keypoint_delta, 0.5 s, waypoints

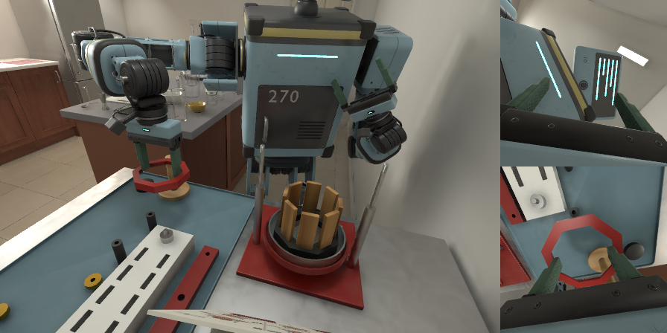R -205 306 508, 0 100 0, -95 0 31, 78. L 281 102 677, -59 -79 14, 63 -56 -53, 110. Base. Camera 1337, 2 50 87, 100 -3 0

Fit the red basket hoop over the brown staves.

R616458503503499497495499501 L501501500498499500499500500 B500500500
